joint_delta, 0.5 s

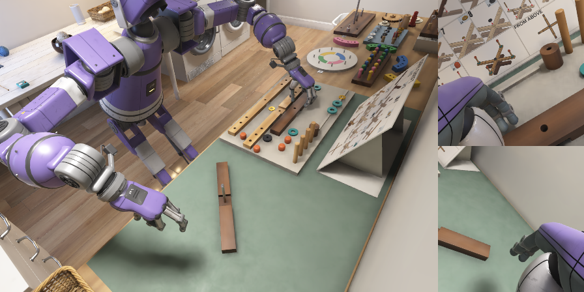R joints 83 82 -46 99 93 -62 -11, 511 -396 173, 0 0 -100, 91 41 0, 96, tips 15 -12 123, 24 105 124, 6 106 125, -10 40 66. L joints 109 80 -98 107 62 -39 41, 515 356 49, 0 -9 -100, -100 1 0, 46, tips 15 -17 124, 24 -77 125, 6 -77 125, -10 -40 66. Torso joints 387. Base. Camera 876 -542 736, -49 52 -70, 79 61 -10

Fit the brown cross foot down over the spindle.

Rt500500500m499500500r500500500 L488495497494487513509492t500495500i500505500m500505500r500500500 B500500500
